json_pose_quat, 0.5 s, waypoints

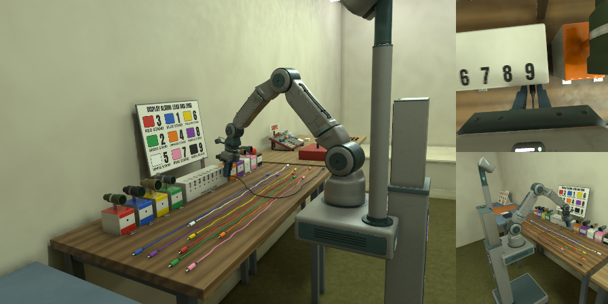R 637 -78 53, 25 1 -97, 4 -100 0, 20. Base. Camera -228 1177 440, 55 -81 -18, -83 -55 -5
{"arm": {"position": [0.637, -0.078, 0.053], "rotation": [0.003, -0.992, -0.021, -0.127], "gripper": 0.020}, "base": [0.000, 0.000, 0.000]}

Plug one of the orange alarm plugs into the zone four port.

{"arm": {"position": [0.603, -0.067, 0.106], "rotation": [0.007, -0.991, -0.047, -0.128]}}
